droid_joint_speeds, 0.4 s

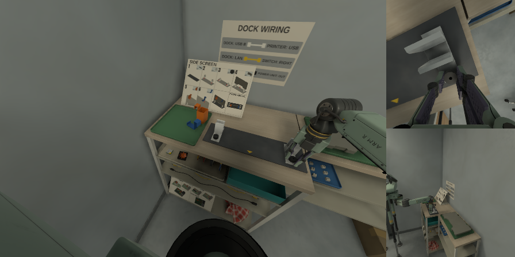R joints 76 106 -90 96 -74 89 44, 693 -234 885, -1 0 -100, -41 -91 0, 25. Torso joints 612. Base. Head 23 42. Camera 232 33 1347, 68 29 -68, 39 -92 0

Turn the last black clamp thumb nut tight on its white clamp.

[0.00, 0.15, -0.13, 0.00, 0.14, -0.15, 2.00, 0.84, -0.001, 0.000, 0.000, 0.000, 0.00, 0.00]
